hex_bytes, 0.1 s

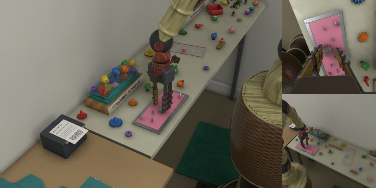R 57 879 1050, 1 100 0, -73 0 68, 40. Base. Camera 931, -1 62 78, 100 2 0

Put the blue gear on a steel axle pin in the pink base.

8D086B7A880D80988ACD3800800800
